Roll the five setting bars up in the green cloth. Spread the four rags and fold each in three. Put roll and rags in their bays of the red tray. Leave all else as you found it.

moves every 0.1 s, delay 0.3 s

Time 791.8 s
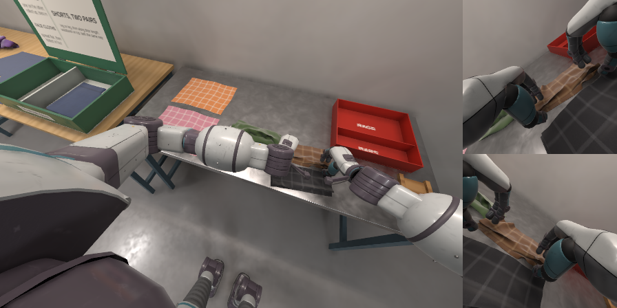C557 R601655334505597523518477596030t521533653i530583654m506584655e657579203 L560655348511597521456524413030t521467653i530417655m506417655e428609337 E524557

R500480501495499501500 L500480501496500502500
R499478502495499501500e504484508 L500478501495500503500
R498475503494498501500 L499475502495500503500
R497473504494498501500 L498473504495500503500
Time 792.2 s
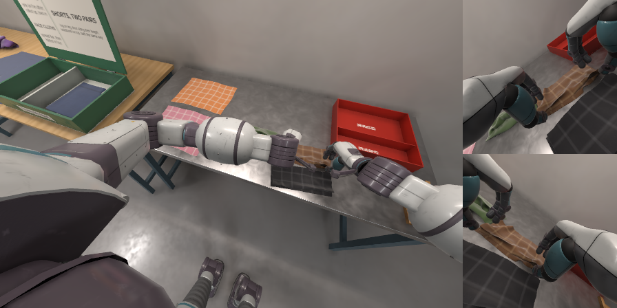C557 R601647333503598517517483597030t521533653i530583654m506584655e659575204 L559647347508598516456518412031t521467653i530417655m506416655e429606339 E524557

R496473504494498501500 L496473505495500503500
R496476504495498501500 L496476505496500502500e502486510
R497481503496499500500 L497481504497500502500
R499490502 L499490501
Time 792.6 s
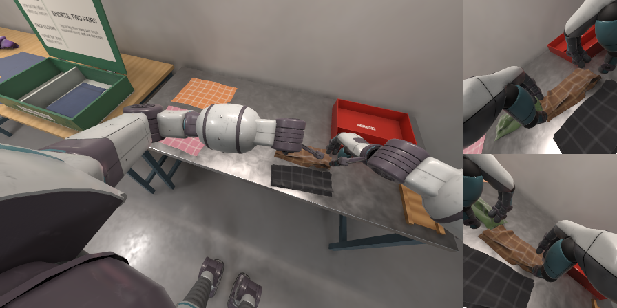C557 R600637335501600510515490598030t521533653i530583654m506584655e660569208 L559637348504600509455510411031t521467653i530417655m506416655e431601343 E524557

hold
L500500500
hold
hold
